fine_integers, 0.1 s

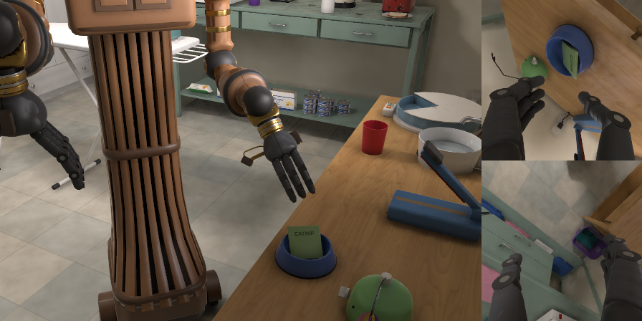R 699 -237 1039, 0 0 -100, 0 100 0, 126, tips 0 -75 145, 23 74 147, 0 74 147, -23 74 147. L 560 298 841, 63 24 -74, -76 37 -53, 54, tips 0 36 145, 23 -36 147, 0 -35 147, -23 -36 147. Camera 1396 -111 1403, -84 27 -47, 30 95 0
69890,-23673,103947,-2,-31406,5,12610,0,-7529,14510,2303,7361,14675,0,7361,14675,-2303,7361,14675,56041,29800,84125,-14331,19427,-2492,5411,0,3638,14483,2303,-3554,14661,0,-3544,14694,-2303,-3550,14684

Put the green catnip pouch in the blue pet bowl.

69891,-23676,103948,-1,-31414,4,12610,0,-7528,14510,2303,7360,14675,0,7360,14675,-2303,7360,14675,54975,30405,87028,-14342,19427,-2460,5862,0,3902,14476,2303,-3736,14659,0,-3726,14692,-2303,-3730,14684
